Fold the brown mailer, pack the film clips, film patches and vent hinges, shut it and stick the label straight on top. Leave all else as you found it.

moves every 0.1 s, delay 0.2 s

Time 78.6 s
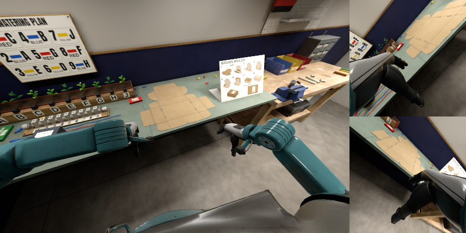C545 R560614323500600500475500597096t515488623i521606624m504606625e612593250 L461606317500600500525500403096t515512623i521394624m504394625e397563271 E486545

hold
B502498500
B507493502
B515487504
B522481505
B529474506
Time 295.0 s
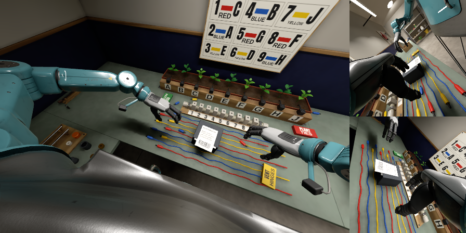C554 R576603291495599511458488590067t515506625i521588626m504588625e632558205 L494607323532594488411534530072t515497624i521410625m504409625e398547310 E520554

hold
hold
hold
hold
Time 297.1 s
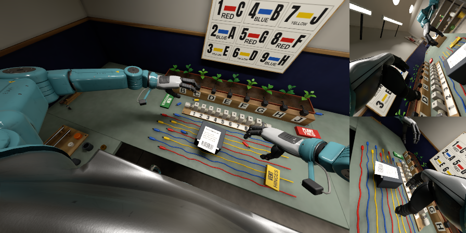C554 R576602291495599511458488590067t515506625i521588626m504588625e631558205 L515586352567569527426566516072t515497624i521410625m504409625e403554314 E520554

L495499553505475499500
L489508549502476504500
L484516542499478509500e509519498
L480524535496481513500e509521496
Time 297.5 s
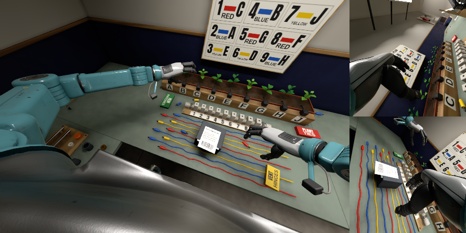C554 R576603291495599511458488590067t515506625i521588626m504588625e631558205 L513585375554565553426567495072t515497624i521410625m504409625e407560315 E520554

L477532526494486517500e510521496
L476532518494491520500e510518496
L476531509493496523500e510516497
L476528502492502524500e509514497
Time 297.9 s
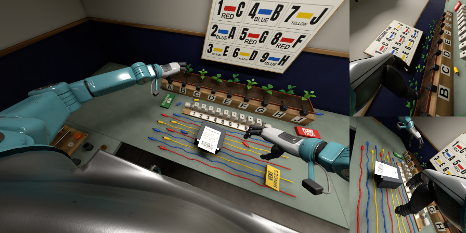C554 R576603291495599511458488590067t515506625i521588626m504588625e631558205 L503598387526578557416547474073t515497624i521410625m504409625e411568313 E520554

L477525495492507523500e509513498
L479521488491512520500e508511497
L482518483490516517500e508510497
L485514479491519514500e507510498
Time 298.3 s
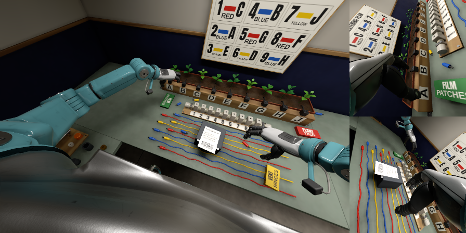C554 R576603291495599511458488590067t515506625i521588626m504588625e631558205 L493608386505588547405518476073t515497624i521410625m504409625e414572312 E520554

L488511478492520510500e506509498
L490507478492520506500e506508498
L492505479493519504500e506506498
L494503481494518502500e505506498
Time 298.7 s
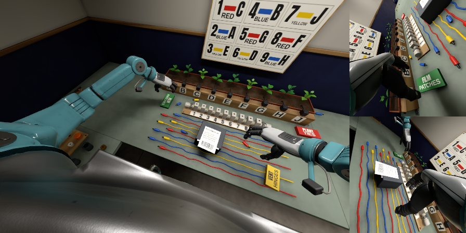C554 R576603291495599511458488590067t515506625i521588626m504588625e631558205 L487614375501594533400499506073t515497624i521410625m504409625e417577311 E520554

L495501484496516500500e504505499
L496501487497513499500e504504499
L497500491498509500500e503502499
L499499495498505500500
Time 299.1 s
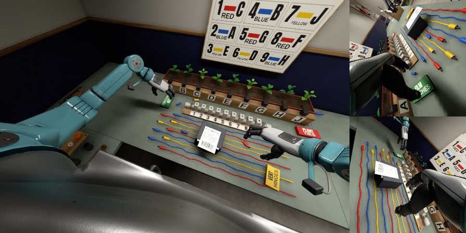C554 R576603291495599511458488590067t515506625i521588626m504588625e631558205 L485615368508596526405499530073t515497624i521410625m504409625e418579310 E520554

L500500498
L500500500
hold
hold
